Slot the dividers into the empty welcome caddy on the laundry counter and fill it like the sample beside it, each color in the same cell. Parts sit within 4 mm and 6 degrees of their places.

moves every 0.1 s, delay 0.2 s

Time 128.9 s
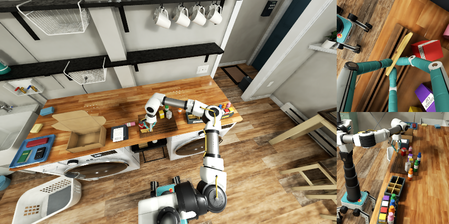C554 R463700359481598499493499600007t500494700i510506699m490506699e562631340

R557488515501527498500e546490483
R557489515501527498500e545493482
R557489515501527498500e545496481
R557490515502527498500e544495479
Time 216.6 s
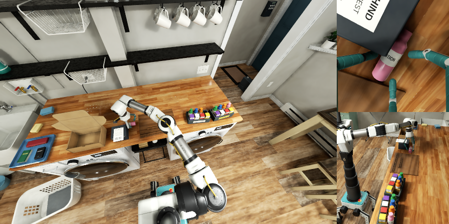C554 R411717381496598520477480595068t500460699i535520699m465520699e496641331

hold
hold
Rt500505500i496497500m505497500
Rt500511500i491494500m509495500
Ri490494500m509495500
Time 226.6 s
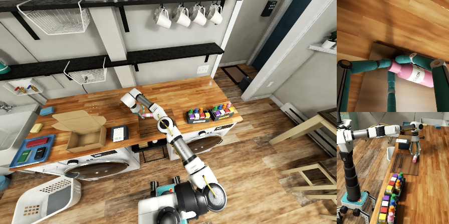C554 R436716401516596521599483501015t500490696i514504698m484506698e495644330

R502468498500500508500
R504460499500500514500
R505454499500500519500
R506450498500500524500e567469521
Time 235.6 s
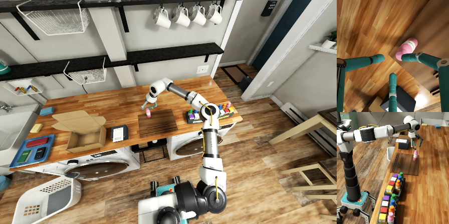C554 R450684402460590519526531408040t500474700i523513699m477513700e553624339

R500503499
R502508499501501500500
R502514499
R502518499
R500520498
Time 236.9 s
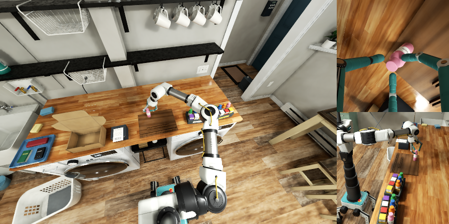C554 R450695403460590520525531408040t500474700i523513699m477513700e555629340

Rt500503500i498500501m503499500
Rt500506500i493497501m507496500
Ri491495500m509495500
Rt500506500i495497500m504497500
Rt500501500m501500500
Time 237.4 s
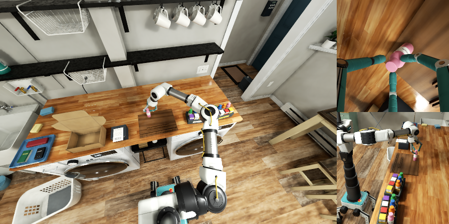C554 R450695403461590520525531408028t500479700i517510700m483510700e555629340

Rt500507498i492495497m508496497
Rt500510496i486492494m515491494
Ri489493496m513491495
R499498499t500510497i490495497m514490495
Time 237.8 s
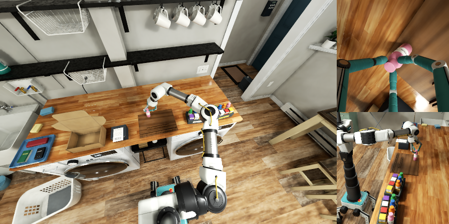C554 R450695403461590520525531408021t500482699i512507698m485509699e554629340

R499493499i491495497m514490494
R499484499500501500500
R499469498499504499500i491496497m513489494
R501454498498509499500
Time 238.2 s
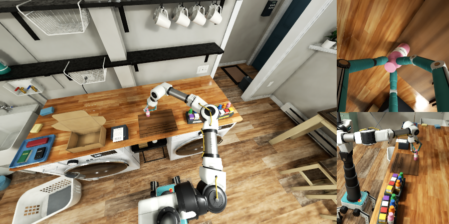C554 R450693403461590520524531408019t500483699i512507698m486510699e554628340

R514447498496514498500t500510496i490496496m513488494
R531446498495519497500t500512496i488494496m515487493e508466487
R550455498495521496500t500514496i486493495m517485492
R563464499495522496500t500514495i485493494m519484491
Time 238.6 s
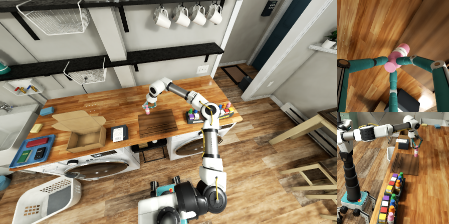C554 R454681403465591521514528405019t500483698i511507698m486509699e554621338

R570474499496521497500
R573480499496521497500
R574485499496520497500t500514496i486493495m518485492
R574486499497520497500
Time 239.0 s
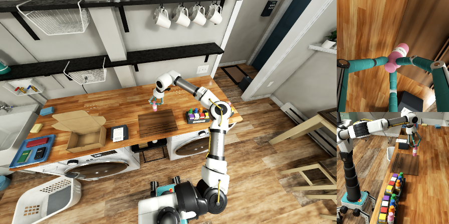C554 R474671403473593524493523403019t500483698i511507698m486509699e566613332

R575488499497519497500e544493479
R575488499498519498500i486494495m518484491
R575489498498519498500
R575488498498520498500
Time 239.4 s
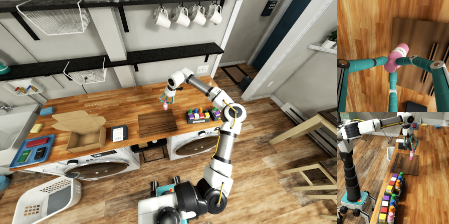C554 R497668403480594526474521406019t500483698i511507698m485509699e579611326

R575489498498520498500
R575489499499520498500
R574488499500519498500e534501477
R575489499500519498500e532501476
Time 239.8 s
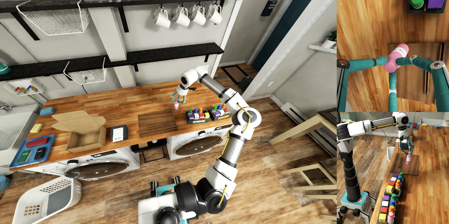C554 R524665404488595528453520414019t500483698i510507698m485508699e591610319

R574488499500519498500
R575489499500520498500
R575490499501520498500t499515495i488494495
R575492499502521498500
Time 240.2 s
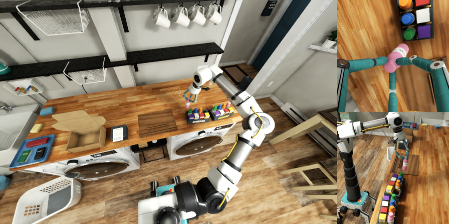C554 R544662404494595530439520424019t500483698i510507698m485508699e600610312

R572495499502521498500
R568498498502520498500e523508480
R558503499502518499500
R547506498502516499500t499515495i489494496
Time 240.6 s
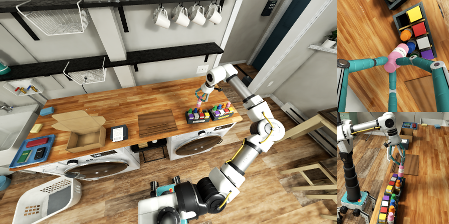C554 R569660404503595532423523441019t500483698i510507698m485508699e608613306

R531509498502512499500e514515493
R518509498502509499500e510515498
R508507499
hold
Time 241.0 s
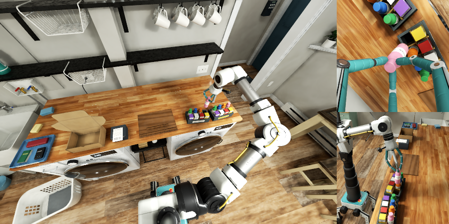C554 R579663404507594533416524451019t500483698i511507698m485508699e612616302

hold
Rt499515496i490495497m518484491
hold
hold
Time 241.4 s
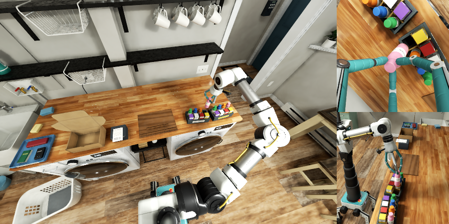C554 R580664404509594534415525453019t500483698i511507698m485508699e613617302

R499503497
R499509497499500500500t499515495
R499519496499500501500
R499527496
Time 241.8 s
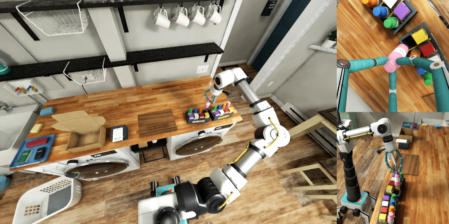C554 R580666404509594533415524453019t500483698i511507698m485508699e613618302

R499533496499500501500
R499536497
R499535497
R499533498
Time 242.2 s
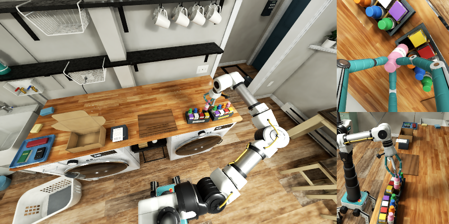C554 R580675404508594532415523453019t500483698i511507698m485508699e615622302

R499532498
R499531498
R498531498
R499529498e504509499
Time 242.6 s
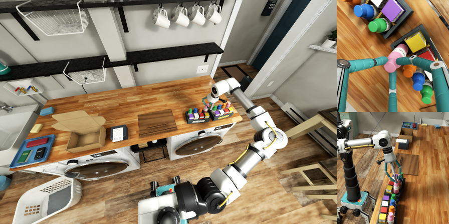C554 R580687403508594532415523453019t500483698i511507698m485508699e617626302

R499523498
R499516498t499515495i490496496m518483490
hold
hold
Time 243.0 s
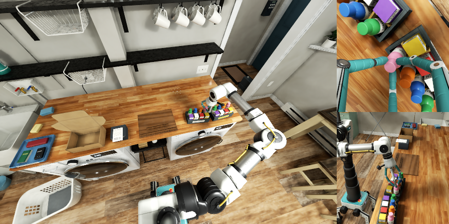C554 R580694403508594532415523453019t500483698i511507698m485508699e618628302

R499500499
hold
hold
R499499499t499511497i493496498m514487494
R499500499t500504499i498499499m505495498
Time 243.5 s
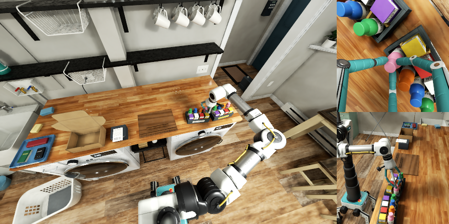C554 R580695403508594532415523453019t500483698i510507698m485508699e618628302

Rt500499500i501500500m499500500
R499498498t500499500i501501500m499500500
R499493498t500498500i502501500m499501500
R499487498t500498500i502501500m499501500
R499477499t500494500i507504500m495503500
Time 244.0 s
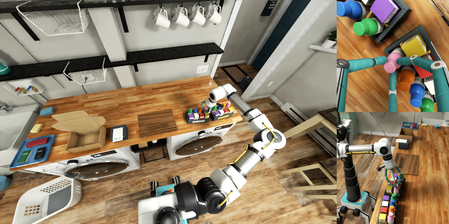C554 R580695403508594532415523453023t500481699i512508698m483510699e618628302

R498467498i509504500m495503500
R498457495t500496501i508504501
R496449489t500498501
R495448479
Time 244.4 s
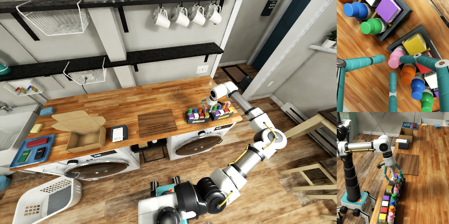C554 R580685403508594532415523453038t500475699i521513699m478513699e617626302

R492451471e505488486
R492459467i501500500
R492467469
R494477475
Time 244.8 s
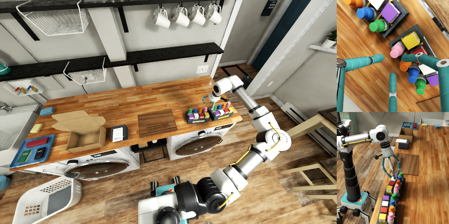C554 R579672397507594533415523453039t500474700i522513699m478513699e618622298

R495484482
hold
hold
R498497497
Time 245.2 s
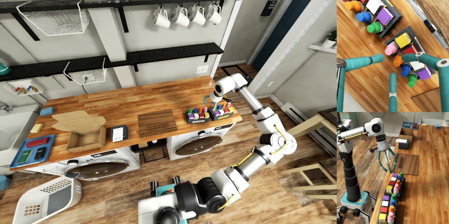C554 R577667391508594532415523453040t500474700i523513699m478513699e619621296

hold
hold
hold
hold
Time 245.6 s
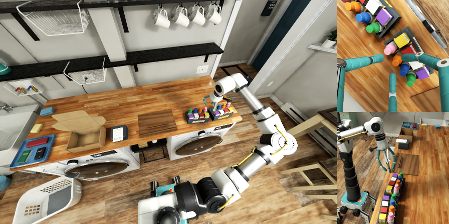C554 R577666390508594532415523453040t500474700i523513699m478513699e619621296

hold
hold
hold
hold
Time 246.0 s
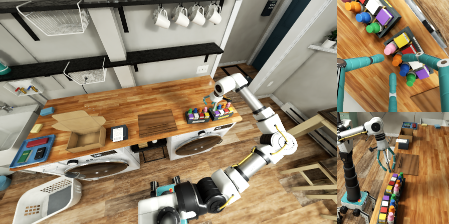C554 R577666390508594532415523453040t500474700i523513699m478513699e619621296

done
